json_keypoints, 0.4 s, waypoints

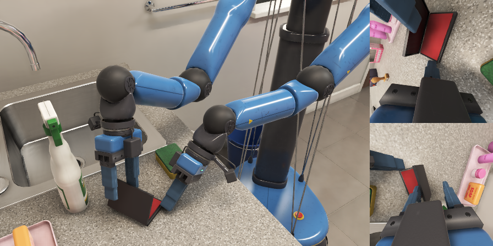R 699 -387 86, 40 12 -91, 89 -30 35, 57. L 666 -295 21, 59 -39 -71, -74 8 -67, 0. Camera 1111 -141 613, -77 -20 -61, -25 97 0
{"right": {"points": [651.8, -401.1, 195.1, 665.4, -375.3, 72.5, 733.4, -398.5, 99.1]}, "left": {"points": [594.6, -248.9, 105.5, 658.6, -294.4, 14.2, 673.4, -296.0, 27.5]}}

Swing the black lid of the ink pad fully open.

{"right": {"points": [692.0, -392.1, 186.8, 726.7, -378.6, 69.6, 771.4, -397.2, 93.0]}, "left": {"points": [595.1, -249.1, 101.9, 658.5, -293.9, 9.9, 673.5, -295.6, 23.2]}}
